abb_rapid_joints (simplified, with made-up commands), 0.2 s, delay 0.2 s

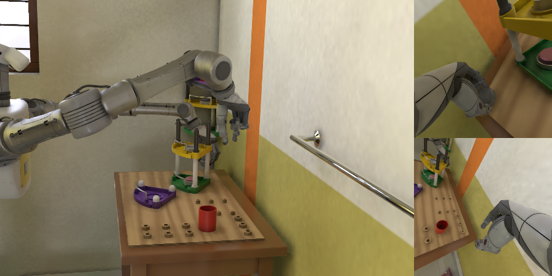R joints 98 73 -71 76 113 -73 -13, 729 -363 341, 0 0 -100, 77 64 0, 17, tips 15 27 134, 17 75 135, 7 47 80, -11 43 71. L joints 73 57 -65 59 100 -55 -21, 824 403 69, 1 0 -100, -84 54 0, 40, tips 14 -21 134, 25 -78 135, 7 -77 135, -11 -45 62. Torso joints 556. Base. Camera 364 -1765 663, 20 95 -22, 98 -20 3
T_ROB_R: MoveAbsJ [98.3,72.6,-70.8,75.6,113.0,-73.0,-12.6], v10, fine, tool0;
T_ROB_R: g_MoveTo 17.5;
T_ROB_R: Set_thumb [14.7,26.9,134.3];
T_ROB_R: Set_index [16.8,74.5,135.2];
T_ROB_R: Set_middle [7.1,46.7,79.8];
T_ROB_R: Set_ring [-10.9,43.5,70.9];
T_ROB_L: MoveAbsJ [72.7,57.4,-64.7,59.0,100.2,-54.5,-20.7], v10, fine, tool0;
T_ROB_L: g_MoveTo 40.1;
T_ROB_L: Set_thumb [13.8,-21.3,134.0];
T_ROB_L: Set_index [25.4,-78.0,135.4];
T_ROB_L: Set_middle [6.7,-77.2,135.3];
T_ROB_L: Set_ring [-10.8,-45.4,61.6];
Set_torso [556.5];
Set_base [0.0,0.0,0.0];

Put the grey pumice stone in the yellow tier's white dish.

T_ROB_R: g_MoveTo 16.9;
T_ROB_R: Set_thumb [15.1,27.7,133.8];
T_ROB_R: Set_index [16.7,74.3,135.1];
T_ROB_R: Set_middle [7.1,46.7,79.6];
T_ROB_R: Set_ring [-11.0,44.0,70.2];
T_ROB_L: MoveAbsJ [81.5,54.1,-57.1,47.0,107.0,-74.1,-41.5], v400, fine, tool0;
T_ROB_L: g_MoveTo 24.5;
T_ROB_L: Set_thumb [13.7,-32.0,132.5];
T_ROB_L: Set_index [25.5,-73.0,134.4];
T_ROB_L: Set_middle [6.8,-73.3,134.2];
T_ROB_L: Set_ring [-10.8,-45.5,63.0];
